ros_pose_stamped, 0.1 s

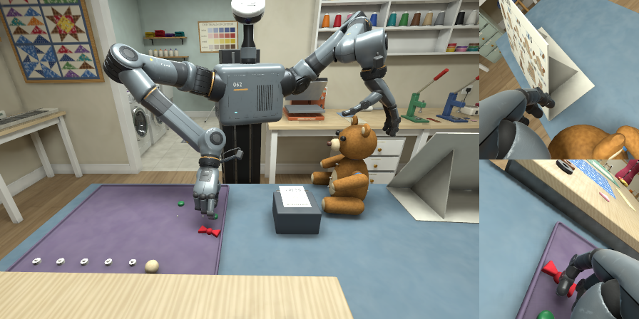R 485 -240 29, 1 0 -100, 91 -41 1, 20, tips 17 21 107, 26 71 109, 6 44 75, -13 40 66. L 497 245 265, -11 -36 -93, -31 -87 37, 96, tips 17 30 112, 31 -123 112, 6 -124 114, -20 -123 110. Base. Camera 1067 -293 469, -88 22 -42, 24 97 -2
right_pose: {position: {x: 0.4855, y: -0.2403, z: 0.0290}, orientation: {x: 0.840, y: 0.542, z: 0.005, w: 0.000}}
right_gripper: {position: 0.0198}
right_thumb: {thumb_x: 0.0174, thumb_y: 0.0211, thumb_z: 0.1074}
right_index: {index_x: 0.0262, index_y: 0.0713, index_z: 0.1087}
right_middle: {middle_x: 0.0056, middle_y: 0.0435, middle_z: 0.0751}
right_ring: {ring_x: -0.0131, ring_y: 0.0403, ring_z: 0.0663}
left_pose: {position: {x: 0.4971, y: 0.2450, z: 0.2646}, orientation: {x: 0.967, y: -0.168, z: -0.026, w: 0.189}}
left_gripper: {position: 0.0960}
left_thumb: {thumb_x: 0.0168, thumb_y: 0.0304, thumb_z: 0.1121}
left_index: {index_x: 0.0310, index_y: -0.1228, index_z: 0.1122}
left_middle: {middle_x: 0.0056, middle_y: -0.1240, middle_z: 0.1137}
left_ring: {ring_x: -0.0197, ring_y: -0.1234, ring_z: 0.1102}
base: {forward: 0.0000, left: 0.0000, turn_left: 0.000}

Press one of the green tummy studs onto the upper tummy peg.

right_pose: {position: {x: 0.4854, y: -0.2409, z: 0.0100}, orientation: {x: 0.840, y: 0.542, z: 0.006, w: 0.003}}
right_gripper: {position: 0.0197}
right_thumb: {thumb_x: 0.0175, thumb_y: 0.0213, thumb_z: 0.1074}
right_index: {index_x: 0.0263, index_y: 0.0713, index_z: 0.1086}
right_middle: {middle_x: 0.0056, middle_y: 0.0435, middle_z: 0.0752}
right_ring: {ring_x: -0.0132, ring_y: 0.0403, ring_z: 0.0664}
left_pose: {position: {x: 0.4973, y: 0.2384, z: 0.2384}, orientation: {x: 0.967, y: -0.171, z: -0.026, w: 0.189}}
left_thumb: {thumb_x: 0.0167, thumb_y: 0.0305, thumb_z: 0.1118}
left_index: {index_x: 0.0308, index_y: -0.1226, index_z: 0.1124}
left_middle: {middle_x: 0.0056, middle_y: -0.1234, middle_z: 0.1138}
left_ring: {ring_x: -0.0195, ring_y: -0.1233, ring_z: 0.1105}
